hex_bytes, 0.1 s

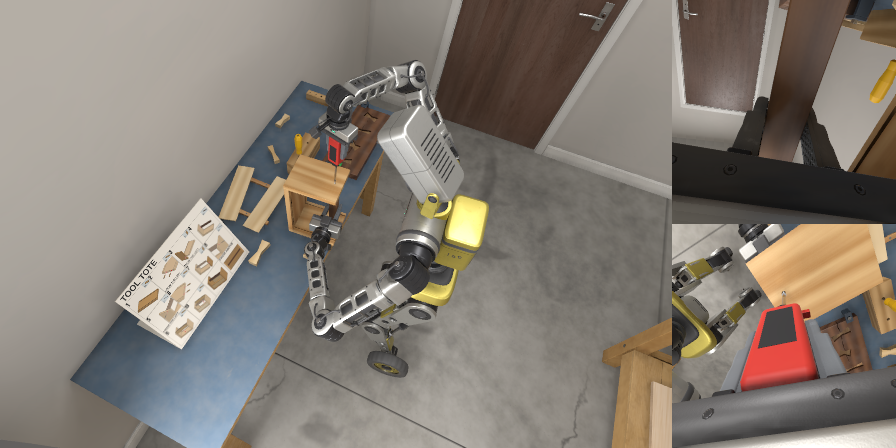R 30 1006 884, -1 100 0, -78 -1 62, 42. L 31 1324 893, 34 0 94, -94 0 34, 32. Base. Camera 1473, 2 85 52, 100 -3 0

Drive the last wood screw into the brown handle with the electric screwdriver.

8037FE810800800800B66800800800800800800CD8800800800
